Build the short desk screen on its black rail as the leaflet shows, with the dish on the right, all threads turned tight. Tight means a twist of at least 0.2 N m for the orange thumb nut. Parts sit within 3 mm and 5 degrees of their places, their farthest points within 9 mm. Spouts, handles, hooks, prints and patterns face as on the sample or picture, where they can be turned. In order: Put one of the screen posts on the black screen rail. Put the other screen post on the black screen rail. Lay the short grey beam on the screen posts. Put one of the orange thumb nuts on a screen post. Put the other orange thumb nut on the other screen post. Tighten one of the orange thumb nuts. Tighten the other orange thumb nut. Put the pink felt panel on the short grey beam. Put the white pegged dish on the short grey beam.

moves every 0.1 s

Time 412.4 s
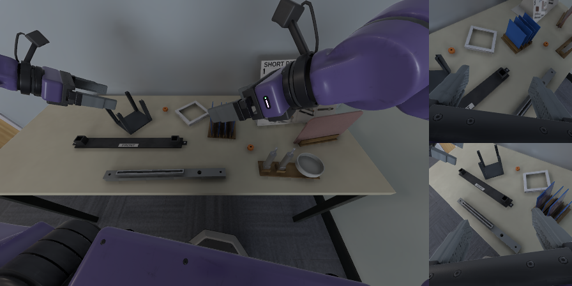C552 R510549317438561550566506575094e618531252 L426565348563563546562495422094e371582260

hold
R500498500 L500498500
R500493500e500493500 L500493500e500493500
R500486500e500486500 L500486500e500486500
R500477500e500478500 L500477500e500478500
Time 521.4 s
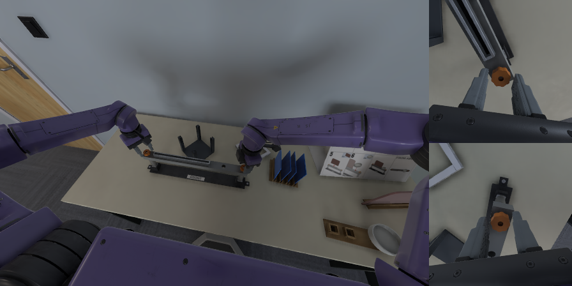C552 R536635325500600500521500402038e598542283 L426635347500600500427500432039e379558281

R554477502500501497500 L491484508502482497500
R566481502500502497503 L489490510502478497500
R572484503501502496500 L488494511502475497500
R575485502501502496500 L487495512502474496500
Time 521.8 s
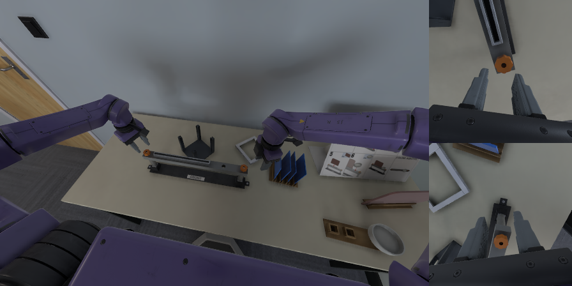C552 R554629326503600500519500402041e608539274 L423631349503600503443504418039e377560279

R576485502501502496500 L487495512503474496500
R577485502500502496500 L486495512503474496500
R577485502500501495500 L486495512503474496500
R578486502500501495500 L486495512503474496500
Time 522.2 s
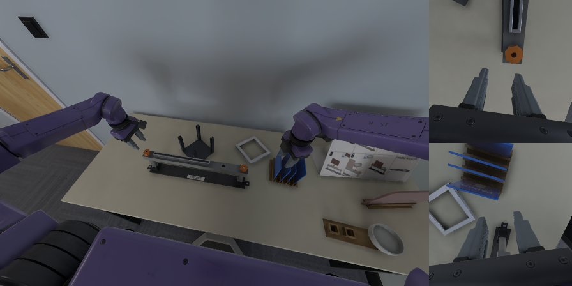C552 R577624326506600501518500402041e618538262 L419630353507600507468508406039e376563277

R578485503500502495500 L486496513503474496500
R578485503500502495500 L486496512502474497500
R578485502501502495500 L486496512502474497500
R577485500501502495500 L486495512502474497500
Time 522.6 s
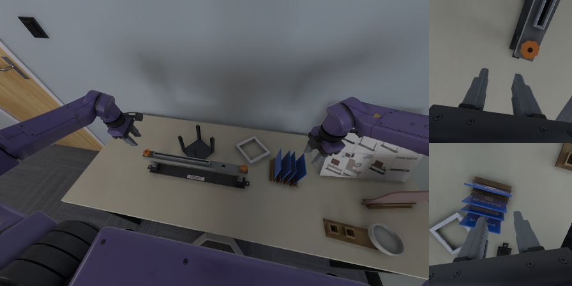C552 R601620327511599501516499401041e624539252 L415628357508599511496512401039e375565275

R577485498501502495500 L486495512503474496500
R577485495500502495500 L486495513503473496500
R577485492500502495500 L486495513503473496500
R576484490500502495500 L486495513503474496500
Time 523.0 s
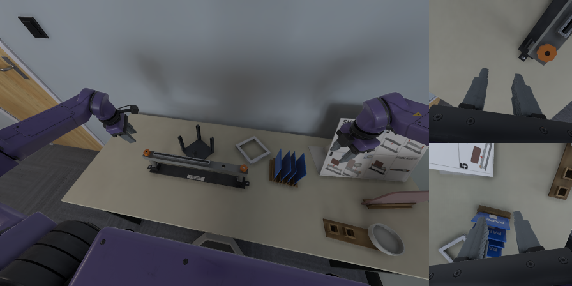C552 R624615326515599502514500401041e627541244 L411627361508598516524514404039e374567275

R576484486500502495500 L486495512503474496500
R575484483500502494500 L486495512503474496500
R575484480500502494500 L485495512502474496500
R574485478501502494500 L485495512502474496500
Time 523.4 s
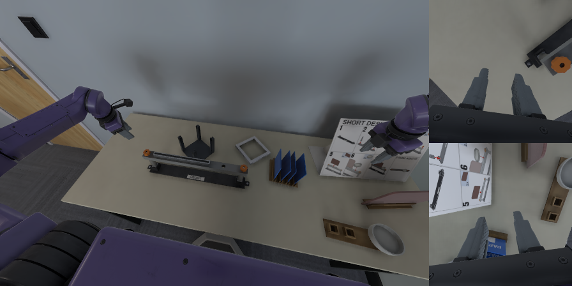C552 R646610321520598502512499401041e629543237 L406625365507597521550515415039e374567274

R573488476501503494500e504504483 L485496512502474497500
R572493475500503494500e504506486 L485496512503474497500
R569499475500503494500e504507489 L485495512503474497500
R567506475500503493500 L485495512503474496500
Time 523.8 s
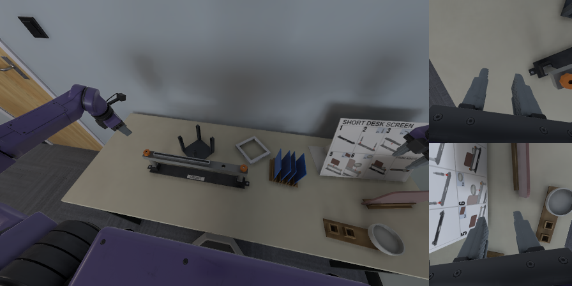C552 R668608313525597502509500400041e631545232 L402624369505597525572514432039e374567275

R565514475500503493500 L485495512503474496500
R563521476500503493500 L485495512503474496500
R560530476500503493500 L485495512503474496500
R557536476500503493500 L485495512502473496500
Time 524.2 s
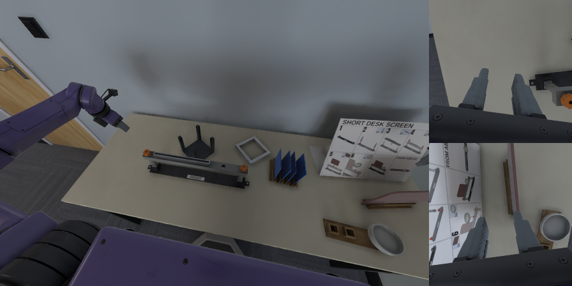C552 R687613306531595501506499400041e633550231 L397623372501596529589512456039e375565276

R553541477500503493500 L485496512502473496500
R549543479500502493500 L485496512502473496500
R540538483500502494500 L485495512503474497500
R530530487 L484495512503474497500
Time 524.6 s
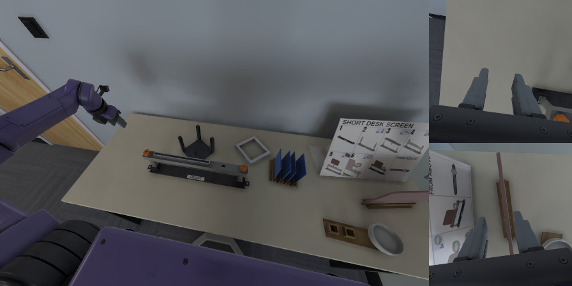C552 R702626299537593500504499400041e634557232 L392621376497595531598509483039e376563278

R519518492501501497500 L484495511503474497500
L484495511503474496500
L484496511503474496500
R501500499500500499500 L484495511503474496500
